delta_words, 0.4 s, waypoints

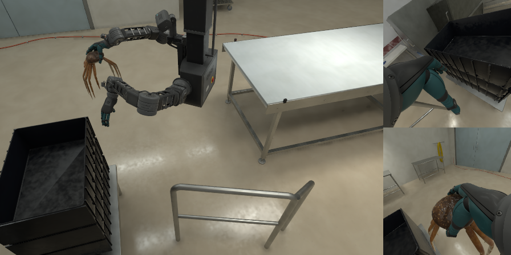R -615 814 1405, -46 77 -45, -70 0 71, 96, tips -8 5 121, 26 112 120, 1 127 118, -15 115 118. L -503 1041 1104, -8 99 7, 30 -4 95, 96, tips 15 12 123, 21 -106 124, 4 -106 125, -13 -107 122. Base. Camera 2171, 0 71 70, 100 0 0

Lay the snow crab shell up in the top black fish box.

R up 2 tipaway 0 close 12t505538497i495491503m503483506r502487505 L left 1 up 1 near 1 tipaway 0 B581557628
